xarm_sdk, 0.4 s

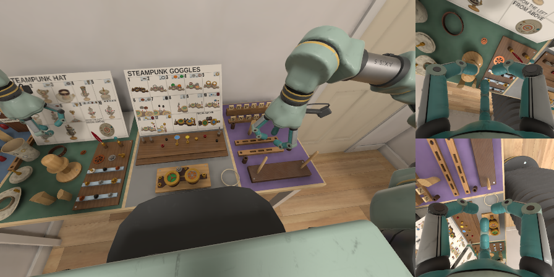R 351 -239 1028, 0 1 -100, -74 67 1, 25, tips 0 -21 132, 18 10 133, -18 10 133. L 537 499 976, 0 -1 -100, 76 -64 0, 29, tips 0 23 132, 20 -11 132, -19 -11 133. Base. Head -8 52. Camera 100 -10 1390, 61 -9 -79, -14 -99 0
right.set_servo_cartesian([350.6, -239.4, 1028.2, 179.7, 0.2, -132.1])
right.set_gripper_position(151)
right.move_thumb(0.0, -20.9, 132.1)
right.move_index(17.7, 10.4, 132.7)
right.move_middle(-17.9, 9.8, 132.5)
left.set_servo_cartesian([536.6, 498.8, 976.3, 180.0, 0.5, 49.8])
left.set_gripper_position(172)
left.move_thumb(0.0, 22.6, 132.2)
left.move_index(19.7, -11.2, 132.4)
left.move_middle(-19.1, -10.8, 133.0)
base.move(0.0, 0.0, 0.0)
head.move(-8.0, 51.9)

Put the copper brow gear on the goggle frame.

right.set_servo_cartesian([343.5, -290.4, 1034.7, 179.8, 0.0, -132.1])
right.set_gripper_position(154)
right.move_thumb(0.0, -20.7, 132.2)
right.move_index(17.8, 9.6, 132.7)
right.move_middle(-18.2, 9.1, 132.5)
left.set_servo_cartesian([555.8, 514.7, 931.7, 179.9, 0.1, 49.8])
left.set_gripper_position(169)
left.move_thumb(0.0, 22.9, 132.2)
left.move_index(19.6, -11.4, 132.9)
left.move_middle(-19.5, -11.0, 132.9)
base.move(0.0, 0.1, 0.0)
